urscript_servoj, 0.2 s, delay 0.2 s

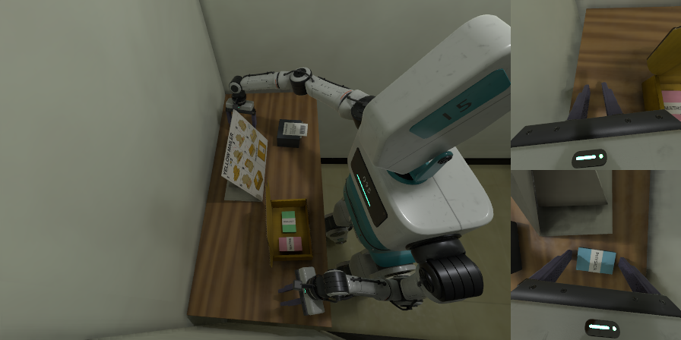R joints 66 63 -78 40 101 -76 -93, 469 -607 27, 7 16 -99, 91 -41 0, 115. L joints -8 3 -9 137 -4 -94 8, 418 208 68, 57 0 -82, 0 -100 0, 29. Torso joints 393. Base. Camera 418 263 1061, 2 -51 -86, -98 14 -11
servoj([1.1481, 1.1021, -1.3616, 0.6960, 1.7583, -1.3229, -1.6167]) # right
rq_move(25) # right
servoj([-0.1344, 0.0467, -0.1586, 2.3888, -0.0717, -1.6475, 0.1420]) # left
rq_move(196) # left
set_torso([0.393])
set_base([0.000, 0.000, 0.0000])

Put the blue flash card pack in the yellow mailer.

servoj([1.1247, 1.0808, -1.3554, 0.6635, 1.7655, -1.3035, -1.6351]) # right
rq_move(105) # right
